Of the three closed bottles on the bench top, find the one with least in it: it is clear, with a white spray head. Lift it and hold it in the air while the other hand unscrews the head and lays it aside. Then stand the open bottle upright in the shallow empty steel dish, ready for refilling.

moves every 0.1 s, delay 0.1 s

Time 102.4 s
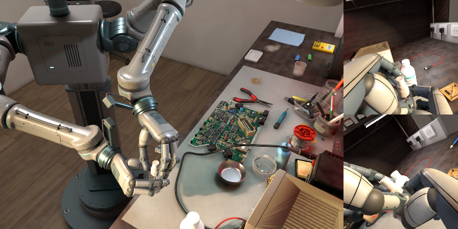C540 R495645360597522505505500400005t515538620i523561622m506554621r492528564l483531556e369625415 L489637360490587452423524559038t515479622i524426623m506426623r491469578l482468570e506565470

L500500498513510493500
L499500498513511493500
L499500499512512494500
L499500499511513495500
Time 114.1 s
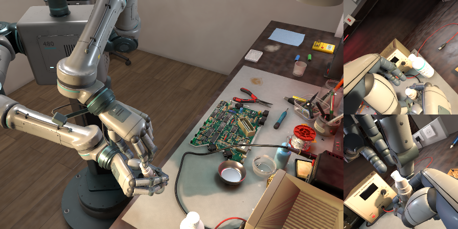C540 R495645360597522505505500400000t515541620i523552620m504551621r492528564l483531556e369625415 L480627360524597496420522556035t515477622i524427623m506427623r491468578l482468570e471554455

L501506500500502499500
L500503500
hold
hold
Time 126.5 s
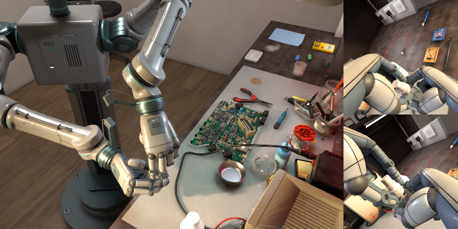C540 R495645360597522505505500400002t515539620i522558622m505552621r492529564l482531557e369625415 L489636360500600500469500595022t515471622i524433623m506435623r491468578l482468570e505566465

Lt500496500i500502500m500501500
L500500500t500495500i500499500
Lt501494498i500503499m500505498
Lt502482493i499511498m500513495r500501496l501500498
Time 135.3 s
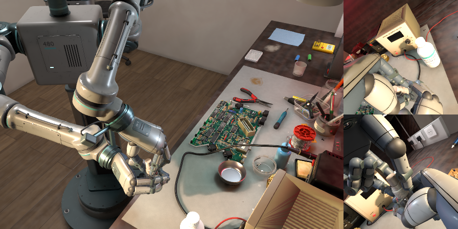C540 R496645361597523505506500400000t516540620i524553620m507549620r492529563l483531557e369625415 L487636359500600500401500517004t522461619i522447621m505438622r492472564l483469556e475561446

L500500501500498500500t503474487i498512495m500525488
Rt504526488i498492497m498488494 L499500502500493500500t493483492i498513495m500512496
L500500503500489500500i498514494
Rt503524489i498492497m498486493 L500500502500492500500t492485493m500499503r500499499
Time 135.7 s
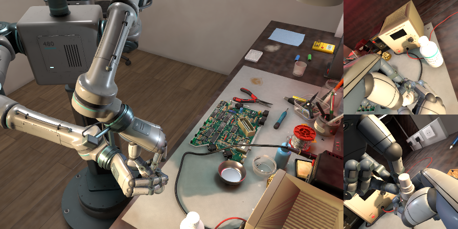C540 R495645360597522504504500400000t516543619i524552620m506550621r492529563l483531556e369625415 L487636360500600500400500507000t527451615i520446621m505459614r492472564l483469556e474562445

Ri497491497 Lt493484492m500499502
Rt502521491i498492497m499488494 Lt494484491i500517493m500500501
Rt501516494i498495498m499491496 Lt494483490i500518493m500502499
Lt493486492i500517493m500501499r500500498l501500500
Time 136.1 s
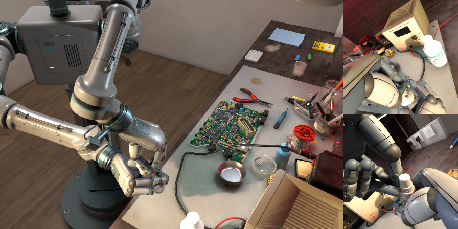C540 R495645360597522505505500400000t516541620i524553621m505549622r492529563l483531556e369625415 L487636360500600500400500505000t528450616i524444621m505458616r492471564l483469556e473562445

Rm500492496 L502496499t492488493i497515494m500499500e497498501
Rt502520491i499493497m503494497 L503491500t490490495i495513495m500498501
Rt501519492i499494498m503495498 L503487501t490489496i492514495m500499502
Rm500492496 L503484501t491486494i494516494m500502501
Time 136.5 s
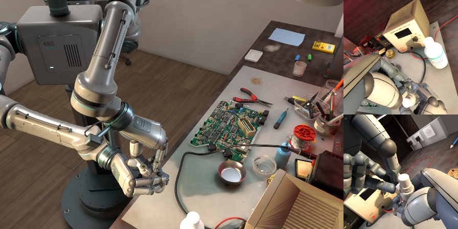C540 R495645360597522505505500400000t516542620i523552620m506550622r492529563l483531556e369625415 L488632360500600500400500505000t527451617i525444622m505456617r492471563l483469556e472561446

Rt500517493m499489494 L501485500t493483492i495518493m500504499
L499487500t494480489i495520492m500505498r499500499
Rm501491495 L499493500t495478487i497522491m500505497l500500501
Rt499517493m502494497
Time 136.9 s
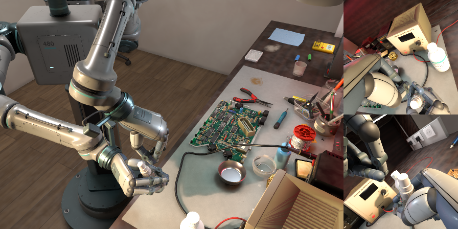C540 R495645360597522505505500400000t516541621i523554621m504549622r492529562l483531556e369625415 L488627360500600500400500505000t528450617i524444621m505461615r492471563l483469556e472560447

Rm501493496 Lt492485491i496517493m500499501r500501497l500500499
Rm498490494 Lt490494496i497512496m500493504l501500498
Lt489503501i499507498m501489507
Lt491509503i504504499m501489506r500500499l501500500
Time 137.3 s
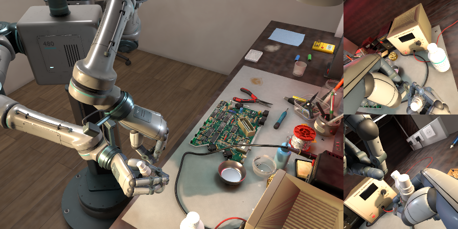C540 R495645360597522505505500400000t516541621i523553621m507549621r492529563l483531556e369625415 L488627360500600500400500505000t525452618i522444621m505457618r492472562l483469554e472560447

Lt491507502i501503499r500499502l501500504
L499500500500501500500t492515502i501490502m501485502r499497515l499499516
Rt499518492i499495498m497489494 L496501500501506497500t497522501i501480503m500478501r499497515
L493501500501511494500t499519501
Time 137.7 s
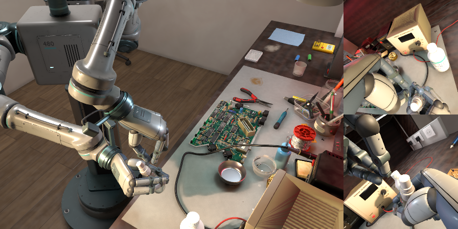C540 R495645360597522505505500400000t516541621i523552620m507549621r492529563l483531556e369625415 L488627360502600500400502509013t516467621i523437623m506440623r492470573l482469566e472560447

L491501500502514493500m500487501r500499503l500498505
L490501500502515493500t500504501i500497500r500500501
L490502500502515492500m500498500r500500501
L490502500502516492500t500499501
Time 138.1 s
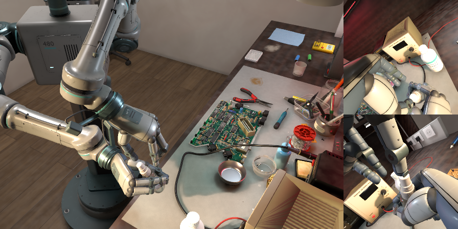C540 R495645360597522505505500400000t516542621i523552620m507549622r492529563l483531556e369625415 L485628360512599501405511528037t516479621i524426624m506428623r492469578l482468570e470558449

L490502500502515493500i500501499
Rt498517493i500497499 L491502500502514493500
L492501500502513494500
L493501500501511495500t499499500
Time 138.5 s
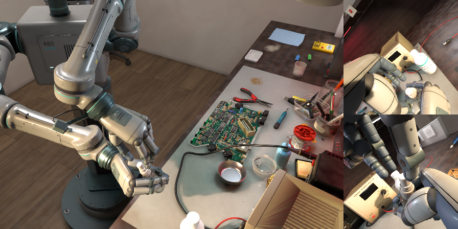C540 R495645360597522505505500400000t516541621i523552620m507549622r492529563l483531556e369625415 L480628360524597500416521551035t516478622i524428623m506428623r492469578l482467570e468555452

L494501500501509496500
L495501500501508496500
Ri499498499m498489493
hold
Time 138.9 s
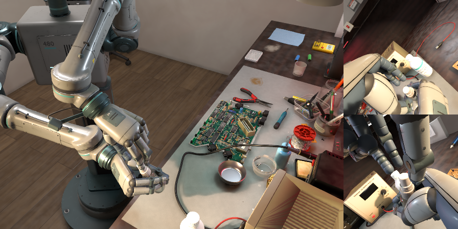C540 R495645360597522505505500400000t516542621i523552620m507549622r492529563l483531556e369625415 L478629360529596498424524560034t515477622i524428623m506428623r492469578l482467570e468554454

L500500500
hold
L500501500
L502505500t501492498i500503500m500504499r500500498l501500499
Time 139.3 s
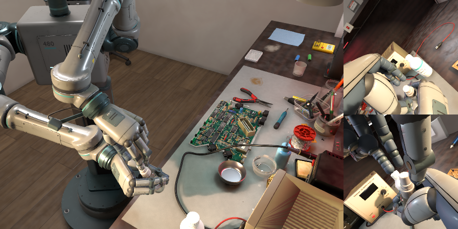C540 R495645360597522505505500400000t516542621i523553620m506549622r492529563l483531556e369625415 L478629360529596498424524560034t515477622i524428623m506428623r492469578l482467570e468554454

Rt497517492 L505509499t500498500m500502500r500500499l500500501
L506511498501500499500t501489497i500505499m500505498r500500498l501500499
L506511499t500502501i500499500m500499501r500500501l500500501
L505509499i500499500m500499501
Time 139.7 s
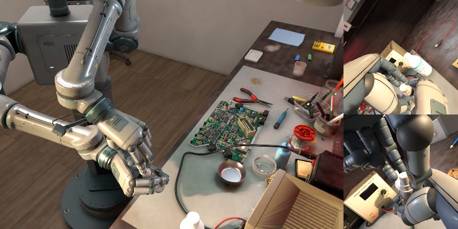C540 R495645360597522505505500400000t516542620i523553620m506549622r492529563l483531556e369625415 L481633360530595499424524560023t516470620i524432622m506432622r492469577l482468570e469556452

L504507499
Rt497518492i500497499m498487492 L502506500t499505501
Rt497521490i499495499m498486491 L501504501t499506501r500500499
Rt498524488i499494498m498484490
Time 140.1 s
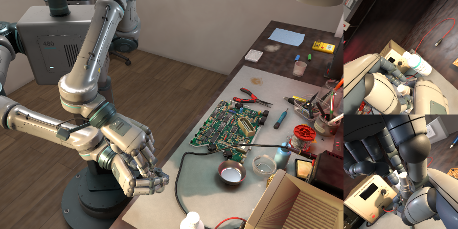C540 R495645360598521504505500400000t516542620i523553620m506549621r492529563l483531556e369626415 L482635359530595499424524560026t515471621i524430623m506429623r492469579l482468570e469556451

Rt498526486i498493497 Lt499507502
Rt499525487i498492497 L500503501t499500502i500503501m500506500
Ri499494498 L500502501t500499501i500503500
L500502501t500497501i500505500m500506500
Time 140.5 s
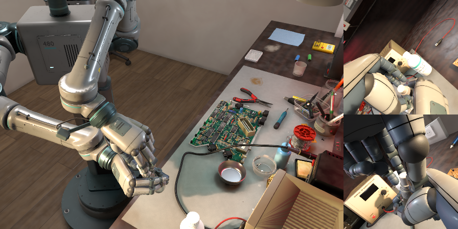C540 R495645360598521504504500400000t515543620i523552620m506549621r492529563l483531556e369626415 L482635359530595499424524560022t516470622i524432623m506434623r492469578l482468570e469556451

L500501501t499497500i500508499m500506500
Lt499497501i500506500m500506500
Lt499502500i500505499m500506499
Li500503499m500500499
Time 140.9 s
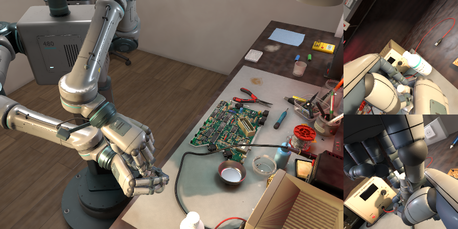C540 R495645360598522504504500400000t515543620i524553621m506549621r492529563l483531556e369625415 L482635359530595499424524560014t516467622i524438623m506438624r492469578l482468570e469556451

L500501500i500503499
Li500501500
Li500499501
hold
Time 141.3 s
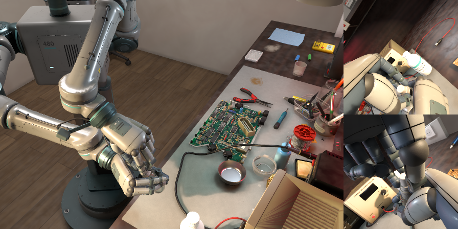C540 R495645360597522504504500400000t515543620i524553620m506549621r492529563l483531556e369625415 L482635359530595499424524560014t516468621i524440622m506437623r492469578l482468570e469556451

Rt498519491i498496499m499487493 Li500501500
Rt499507498i499499500m500496498 Li500504499
Rt500499500i500501500m500501500l500500501
Rt500497500i500501500m500503500l500500501 Li500504499
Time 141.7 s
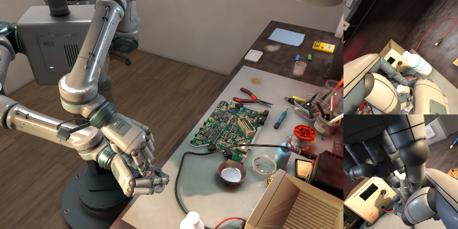C540 R495645360597522504504500400000t516541621i524555621m506550622r492529563l482531556e369625415 L482635359530595499424524560013t516468621i524442622m506437623r492469578l482468570e469556451

Rt500496500i500503501m500505500l501500500 Lt500496499i499500500m500502499
Rt500488500i500513502m500518501r500501507l501499505 Lt501488497i499503499m500506498r500501496l501501497
Rt499485500i500514501m500516500r499501508l501499507 Lt502482493i498507498m500509496l502501496
Ri500511500m500511500r499500509l500500507 Lt502483493i498509497r500501496
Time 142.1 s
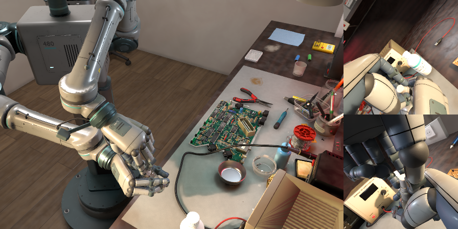C540 R495645360597522504505500400020t515530621i524565623m506564623r492529568l483530560e369625415 L482635359530595499424524560010t516465621i523441622m506439622r492469576l482468568e469556451

Rt500497501i500502500m500503500r499502510l500501505 Li498510497r500501496l502500496
Rt500502501r499503510l500503506 Lt501488496i499509498m499507498r500501496l502501496
Rl500502505 Li499508498r500501496
Rr500502506l500501505 Lr500501496l501501496
